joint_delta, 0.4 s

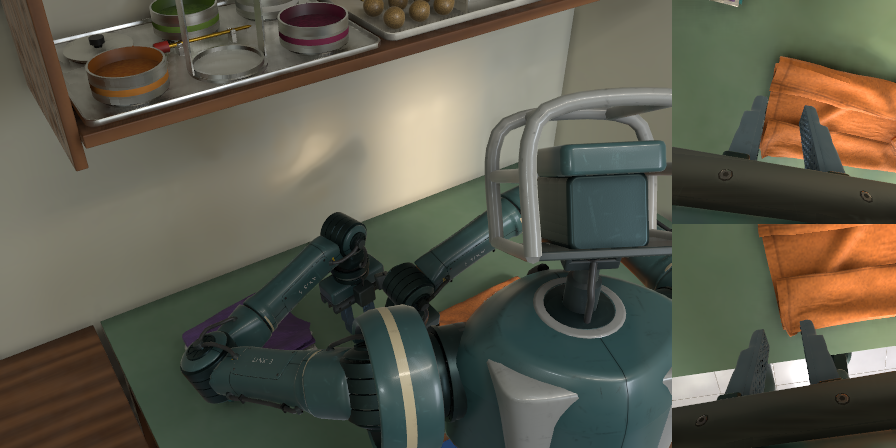R joints 97 -12 -106 98 -95 77 -94, 315 127 120, 19 -3 -98, 42 -90 10, 30. L joints 54 44 -55 111 -109 99 81, 430 178 122, 2 -11 -99, 41 -91 11, 31. Torso joints 409. Base. Camera -544 370 1075, 79 -13 -59, -19 -98 -4

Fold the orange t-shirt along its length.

R476495470491475479505500 L475500485489473469488500 B500500500
